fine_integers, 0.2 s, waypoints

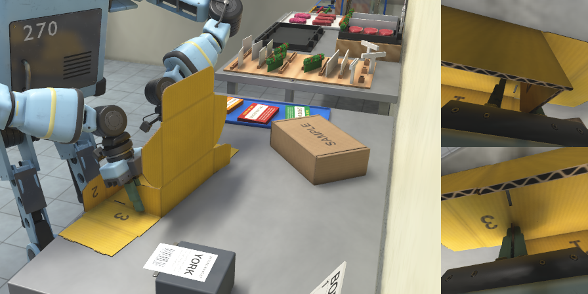R 490 -73 20, 36 10 -93, -27 96 0, 2. L 424 150 18, 40 10 -91, -23 97 0, 34. Base. Camera 1294 -691 659, -60 67 -44, 73 68 2
48952,-7298,2032,-3824,27327,738,246,42402,15008,1782,-3127,27030,733,3389,0,0,0

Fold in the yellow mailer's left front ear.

48937,-7191,1825,-3838,27304,658,401,42070,15433,784,-3147,27070,899,2791,-74,-24,1
